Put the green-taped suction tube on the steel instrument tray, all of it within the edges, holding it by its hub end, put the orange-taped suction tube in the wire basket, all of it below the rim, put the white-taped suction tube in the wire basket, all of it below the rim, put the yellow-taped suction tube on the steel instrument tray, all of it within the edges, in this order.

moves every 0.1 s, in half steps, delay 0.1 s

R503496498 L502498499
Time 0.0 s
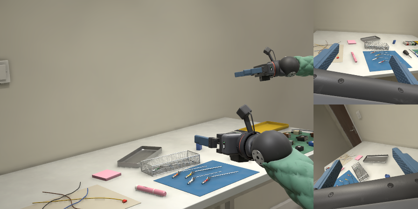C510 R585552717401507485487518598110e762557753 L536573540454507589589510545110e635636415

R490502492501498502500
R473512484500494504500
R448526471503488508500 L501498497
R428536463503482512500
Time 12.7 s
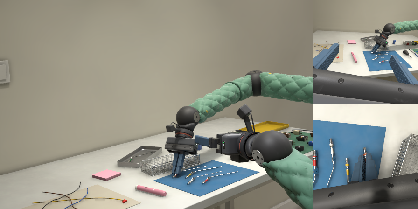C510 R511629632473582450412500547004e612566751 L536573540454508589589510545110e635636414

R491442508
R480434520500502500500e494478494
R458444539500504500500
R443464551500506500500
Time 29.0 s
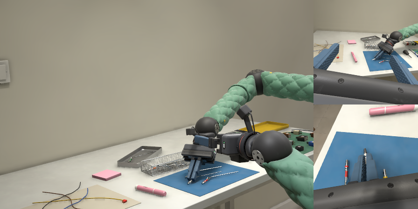C510 R523628615465564432411500546004e614566753 L536573540454508589589510545110e636635414

hold
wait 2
R499480503
R495464508500502500500
R477454527500506500500e503484501
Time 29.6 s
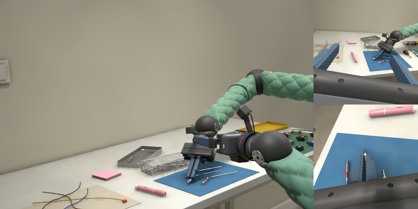C510 R523626615465564432411500546004e614565753 L536573540454508589589510545110e636635414

R459452548500510500500
R446460564502512499500
R440474570502514499500
R437480572502514499500
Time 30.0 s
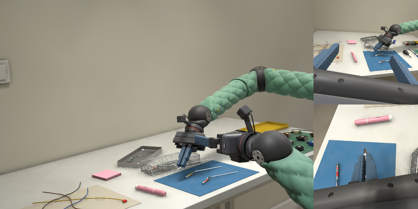C510 R514618625461565435415500552004e618562755 L536573540454508589589510545110e636635414

R440484572502516499500
R438486573501516502500e499498498
R442490568501514502500e495496496
R454496551502508499500
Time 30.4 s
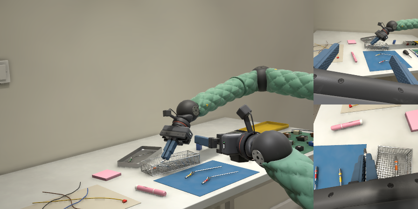C510 R501616641454565440421500561004e620562756 L536573540454508589589510545110e636635414

R468502535502506499500
R485504517
hold
hold
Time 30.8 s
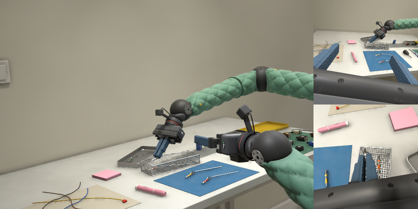C510 R494616648452566442423500564004e620562756 L536573540454508589589510545110e635636414

R503496498
hold
hold
hold
R503496498
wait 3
R502502499
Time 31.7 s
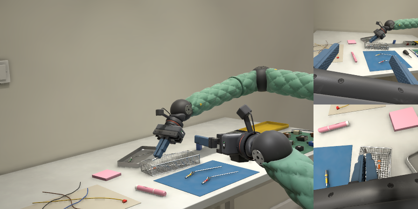C510 R495616647452566442423500564004e620562756 L536573540454508589589510545110e635636414

R502510499
R502532499
R502550499
R502548499
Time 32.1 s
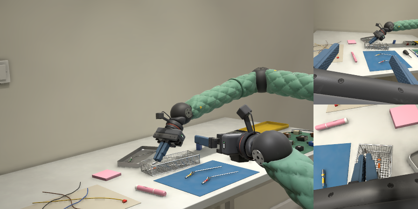C510 R495621647452566442423500564004e620564756 L536573540454508589589510545110e635636414

R502532499500500500510
R503514501500500500509
hold
hold
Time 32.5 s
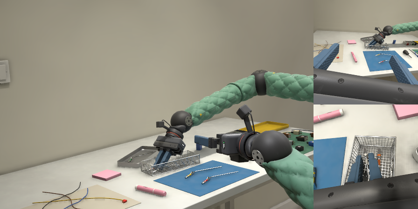C510 R495628647453566442423500563014e619567756 L536573540454508589589510545110e635636414

hold
hold
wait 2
R502480499
R503458498e491488494
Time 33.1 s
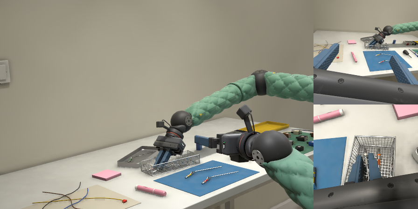C510 R495628647453566442423500563013e619567756 L536573540454508589589510545110e635636414

R508434495501498502500e499476498
R520422487499496503513
R542434473498494501500
R563460462498492501500
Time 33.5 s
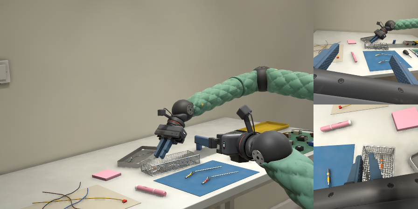C510 R497614646453565441422500562025e621563757 L536573540454508589589510545110e635636414

R578494455498490501500
R580516454497490502500
R577530453497490502500e504510502
R572534456498492501500e500506500
